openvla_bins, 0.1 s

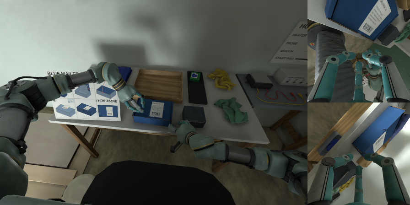R 120 130 679, -23 -11 97, -20 -97 -16, 32, tips 0 -24 146, 21 12 146, -21 12 147. L -65 32 660, 55 69 47, 53 -73 43, 21, tips 0 19 147, 16 -9 146, -16 -9 147. Base. Head 6 48. Camera 691, 0 -67 -75

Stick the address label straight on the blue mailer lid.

130 127 122 128 128 128 58 128 128 128 128 128 128 128 128 128 128 128 128 128 128 128 37 128 128 128 128 128 128 128 128 128 128 128 128 128 128
